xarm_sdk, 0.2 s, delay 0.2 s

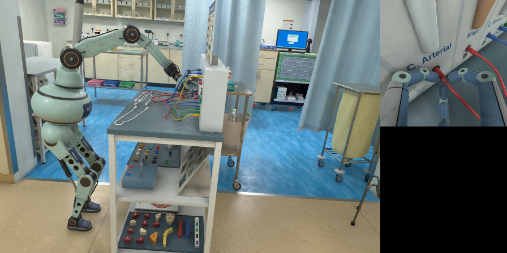R 711 106 930, 68 -55 -49, -74 -51 -45, 21, tips 0 -18 133, 16 9 133, -16 9 133. Base. Camera 658 -1708 1336, 2 94 -33, 100 0 7
arm.set_servo_cartesian([710.9, 105.6, 929.7, -137.7, -48.2, -89.6])
arm.set_gripper_position(126)
arm.move_thumb(0.0, -18.4, 132.7)
arm.move_index(16.3, 9.3, 133.0)
arm.move_middle(-16.0, 9.4, 132.9)
base.move(0.0, 0.0, 0.0)

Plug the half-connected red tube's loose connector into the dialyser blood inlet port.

arm.set_servo_cartesian([696.0, 112.2, 935.3, -137.9, -48.2, -89.5])
arm.set_gripper_position(128)
arm.move_thumb(0.0, -18.6, 132.3)
arm.move_index(16.2, 9.2, 133.0)
arm.move_middle(-16.5, 9.6, 132.5)
